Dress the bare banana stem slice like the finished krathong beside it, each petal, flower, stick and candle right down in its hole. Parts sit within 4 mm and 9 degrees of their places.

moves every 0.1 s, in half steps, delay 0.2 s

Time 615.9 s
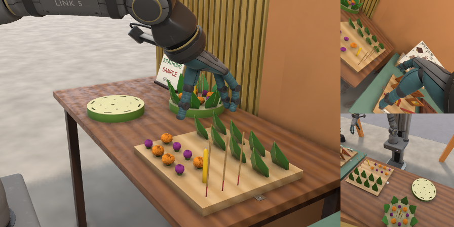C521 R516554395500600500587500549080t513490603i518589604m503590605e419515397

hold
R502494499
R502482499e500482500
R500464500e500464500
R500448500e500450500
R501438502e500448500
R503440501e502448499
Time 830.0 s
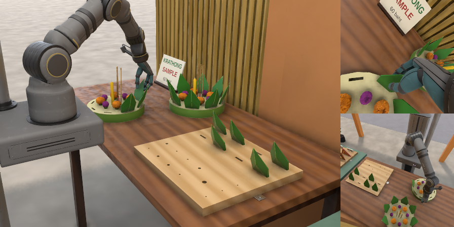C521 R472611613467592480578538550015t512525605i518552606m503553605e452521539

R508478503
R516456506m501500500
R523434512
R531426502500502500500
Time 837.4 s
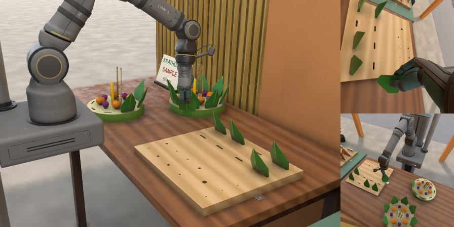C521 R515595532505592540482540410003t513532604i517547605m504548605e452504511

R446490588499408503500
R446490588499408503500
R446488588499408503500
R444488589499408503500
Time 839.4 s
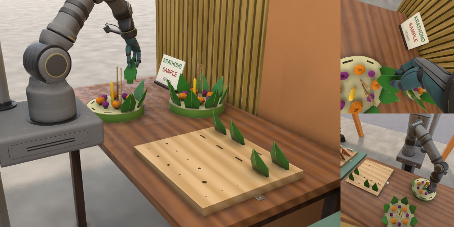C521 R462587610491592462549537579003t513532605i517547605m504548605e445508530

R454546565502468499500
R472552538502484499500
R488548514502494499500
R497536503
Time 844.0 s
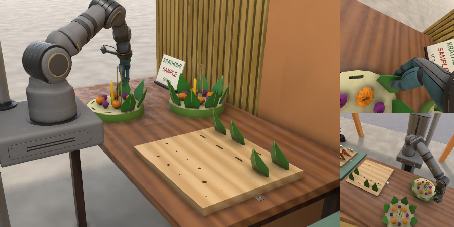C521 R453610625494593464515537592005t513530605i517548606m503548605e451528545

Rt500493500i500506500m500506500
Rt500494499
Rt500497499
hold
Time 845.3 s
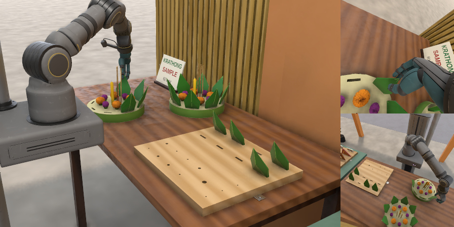C521 R453604628494593464515536592020t512523604i517556606m503556605e451528545

R572466424500466504500
R587486396497446508500
R594496382495428509500
R595504375494416511500
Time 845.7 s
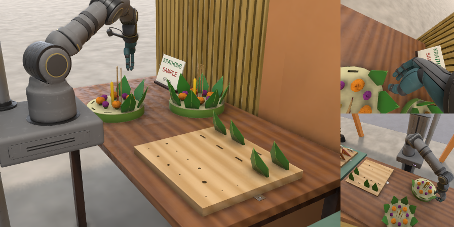C521 R461592623497593464505536593020t512523604i517556606m503556605e454523539

R596506373494410511500
R595508371491410510500e557530435
R596508373490410508500
R596508373488410507500
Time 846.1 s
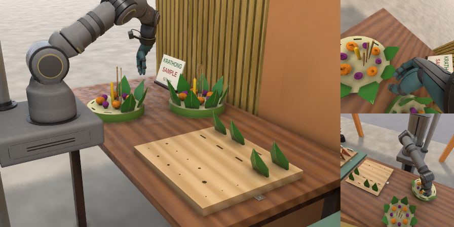C521 R477592602509592463461538584020t512523604i517556606m503556605e466523525

R595508371488410507500
R597508370487408505500
R596508368486410504500
R597508370485410500500
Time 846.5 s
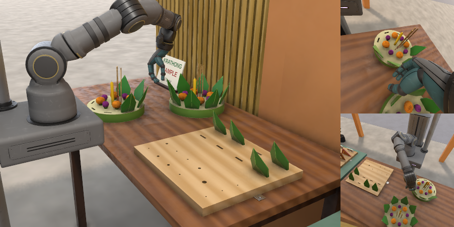C521 R492593583523591466426539555020t512523604i517556606m503556605e473528515

R596508368484410498500e512502451
R597510370485412495500
R597512370488418497500
R597520379490434496500
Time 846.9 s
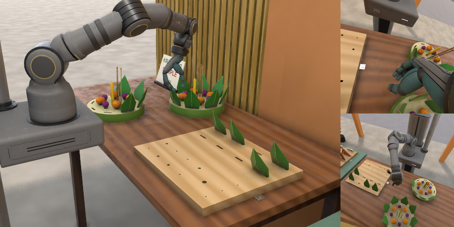C521 R511595558539589477408540499020t512523604i517556606m503556605e475529508

R591530392492452497500
R582548422496472495500
R569564452
R552568478499494498500
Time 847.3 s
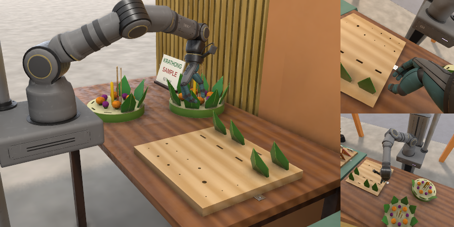C521 R528598537548587491418540459020t512523604i517556606m503556605e476528498

R539562490
R526546495
R518534497
R510518498
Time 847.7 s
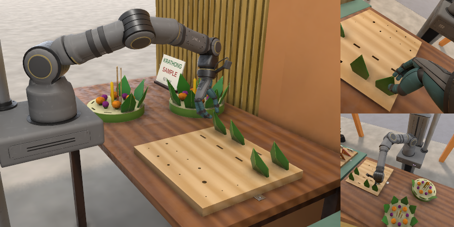C521 R538608531549587493421541454020t512523604i517556606m503556605e480536499

R506508498
hold
hold
hold
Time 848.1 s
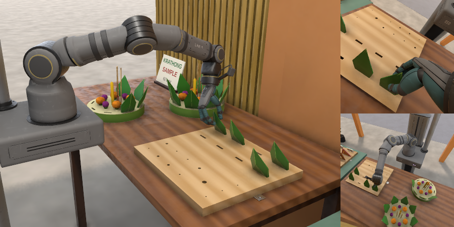C521 R541613530549587493421541454020t512523604i517556606m503556605e481540500

hold
hold
R499498503
Re501506497
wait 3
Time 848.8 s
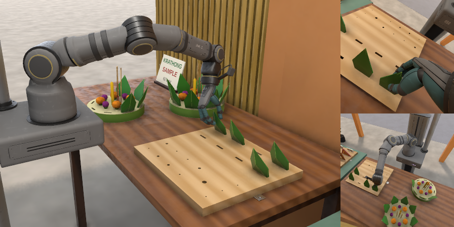C521 R541613531549587493421541454020t512523604i517556606m503556605e481540500

hold
Rt500504500i500494500m500495500
hold
Rt500504500i500494500m500495500
Rt500504500i500493499m500495500
Ri500494499m500495500
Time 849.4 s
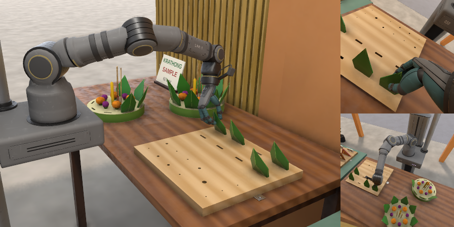C521 R541613531549587493421541454016t512524604i517553606m503553605e481540500

Rt500503500i500494500m500495500
Rt500499500i500498500m500495500
Rt500501500m500499500
Rt501506498i500497498m500499499
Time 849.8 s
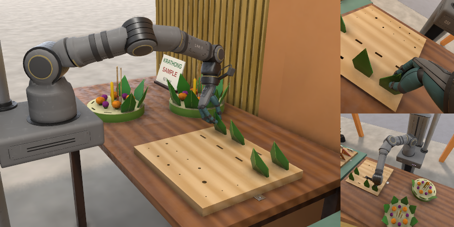C521 R541613531549587493421541454006t513528604i517546606m503547606e481540500

Rt501511497i500496498
R500490500t501509497
R500470500t501508498i500494498m500497499
R494442502500502500500
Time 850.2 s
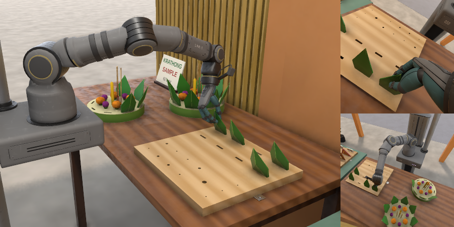C521 R541613531549587493421541454004t513529604i518545605m503546605e481540500

R487418510
R466408527500508500500
R437410551501512502500
R409422573501522502500e478452514
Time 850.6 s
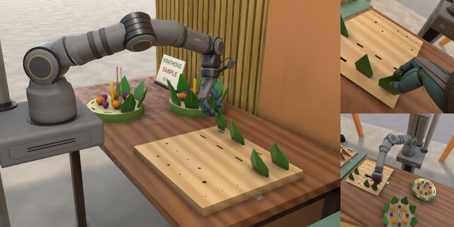C521 R540605531549587493421541454003t513529604i518545605m503546606e479536500

R391436587502532504500e479460522
R382448595502540504500e482470529
R379454599503544503500e482474534
R379456599503548503500
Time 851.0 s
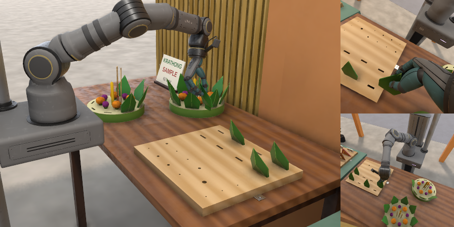C521 R527591542548587488416541464003t513529604i518544605m503546606e476527502

R379456599503548503500
R379456599504548505500
R379456599506548504500
R380456596505550502500
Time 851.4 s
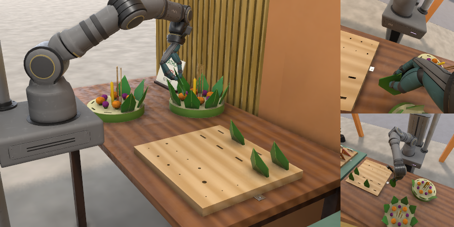C521 R506583559542588477409540489003t513529604i518544605m503546605e472523508

R380456596505550502500
R381456598505548502500
R381456598505548502500e469492550
R382456597504548500500e467494551
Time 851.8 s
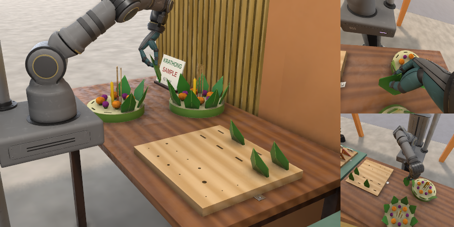C521 R487576574534589470409540513003t513529604i518544605m503546605e467519516

R382456595504548500500
R382458595504548500500
R380466596504548500500
R383486593506548500500
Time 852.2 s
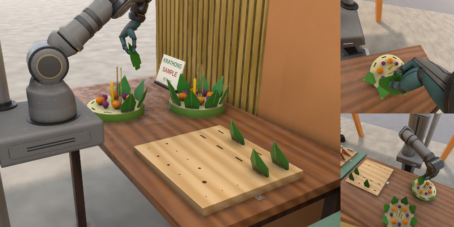C521 R463568593523590462418539542003t513529604i518544605m503546605e461517525

R389516588506546500500
R406554576506542500500
R424594562504538498500
R447618544504530498500
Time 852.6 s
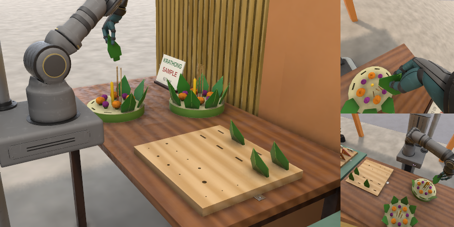C521 R442565609512591460434538565003t513529604i518544605m503546605e452517535

R468624527502522499500e507534521
R485610511503514501500
R497590503
R500566500
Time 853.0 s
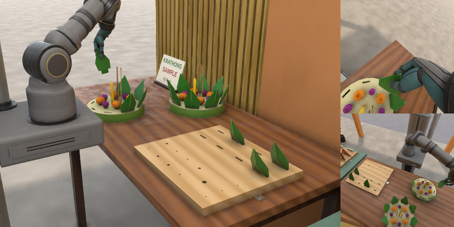C521 R431580618506591459447537576003t513529604i518544605m503546605e450522541

R500548500
R501530497
hold
hold
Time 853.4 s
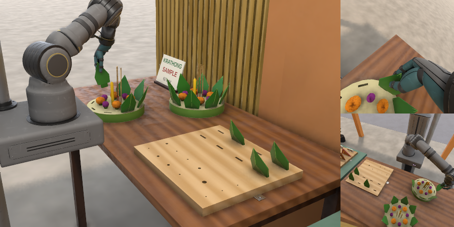C521 R429595620503591460450537579003t513529604i518544605m503546605e452526543

R502498499
Rm501497498
hold
R501508497503502497500
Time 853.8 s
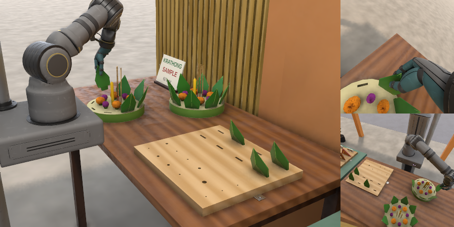C521 R430598620503592460450536579003t513529604i518544605m503546605e452527543

R501524497507506495500
R501534497508506494500
R501534497
R501526497
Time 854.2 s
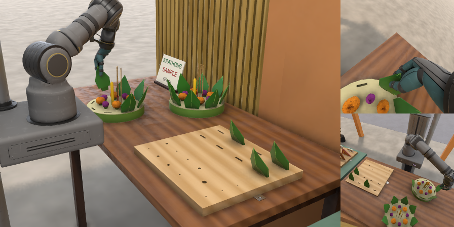C521 R430600620505592461452536580003t513529604i518544605m504545605e452526543

R501520497
R499514498
R497510497
R499508498499500503500
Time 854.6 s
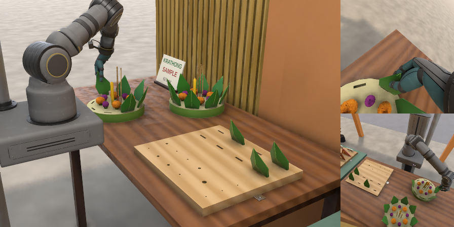C521 R430605620505593463454535581003t513529604i518544605m504545605e452527543

R504508500494500507500
R508506503493500509500
hold
hold
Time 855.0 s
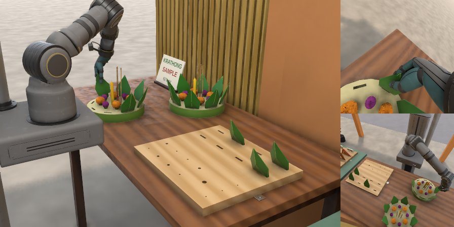C521 R429607619504593462453535581003t513529604i518544605m504545605e452528544

R501498497
hold
hold
R507504501497502508500
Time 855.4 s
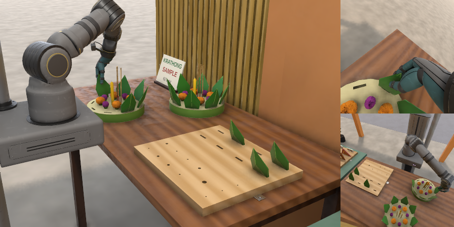C521 R430608620501592460452535580003t513529604i518544605m504545605e453531545

R512510502493502514500
R512516503
R507514501496500506500
hold
